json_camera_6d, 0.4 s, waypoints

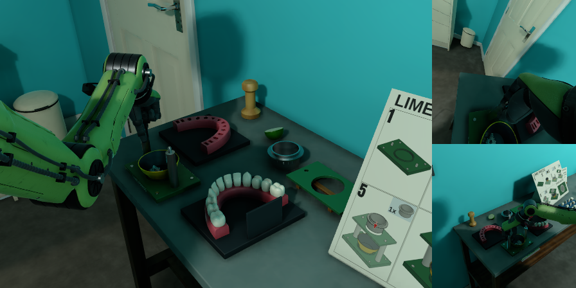R -165 -26 1051, 6 85 52, 7 -52 85, 6, tips 13 32 125, 17 60 126, 6 44 69, -10 41 62. Base. Camera 589, -7 -86 -51
{"arm": {"position": [-0.165, -0.026, 1.051], "rotation": [-0.996, 0.014, 0.089, 0.069, -0.524, 0.849], "gripper": 0.006, "thumb": [0.013, 0.032, 0.125], "index": [0.017, 0.060, 0.126], "middle": [0.006, 0.044, 0.069], "ring": [-0.010, 0.041, 0.062]}, "base": [0.000, 0.000, 0.000]}

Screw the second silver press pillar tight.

{"arm": {"position": [-0.165, -0.026, 1.051], "rotation": [-0.996, 0.013, 0.089, 0.069, -0.524, 0.849], "gripper": 0.012, "thumb": [0.015, 0.027, 0.125], "index": [0.015, 0.064, 0.126], "middle": [0.006, 0.044, 0.068], "ring": [-0.010, 0.041, 0.062]}, "base": [0.000, 0.000, 0.000]}
